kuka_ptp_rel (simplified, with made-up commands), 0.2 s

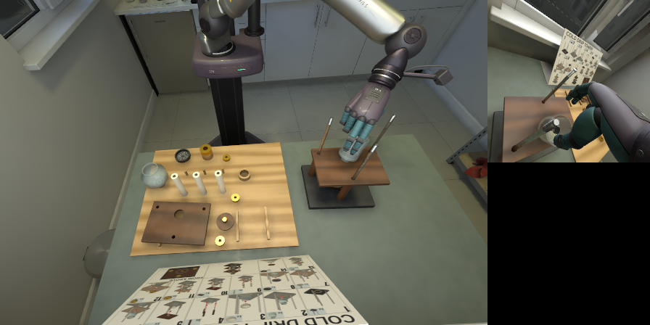R joints -52 54 -6 57 -45 73 103, 590 376 215, 14 -12 -98, 75 -63 19, 72, tips 15 3 124, 24 90 126, 6 90 125, -10 40 66, -21 39 59. Torso joints 762. Base. Camera 955 91 662, -58 -2 -82, 4 100 -5

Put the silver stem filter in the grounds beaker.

PTP_REL {A1 0.65, A2 -3.23, A3 0.93, A4 -1.42, A5 -0.18, A6 3.43, A7 -2.86}
GRIP(72.0)
